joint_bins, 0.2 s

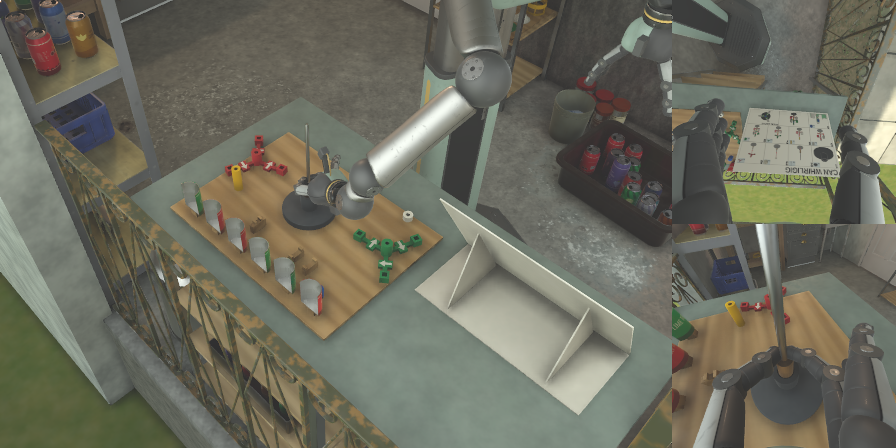R joints 74 10 132 82 34 49 73, 153 -575 117, -87 -11 -48, -12 99 0, 1, tips 0 -11 144, 23 84 143, 0 8 146, -23 78 145. L joints 128 2 -110 93 -69 37 23, 481 -44 449, 0 0 -100, 93 37 0, 126, tips 0 76 145, 23 -74 147, 0 -74 147, -23 -74 147. Torso joints 887. Camera 1229 -950 1232, -62 25 -75, 38 92 0

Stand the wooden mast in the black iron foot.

128 128 128 128 128 128 128 0 128 128 128 128 128 128 128 128 128 128 128 128 128 128 128 128 128 128 128 255 128 128 128 128 128 128 128 128 128 128 128 128 128
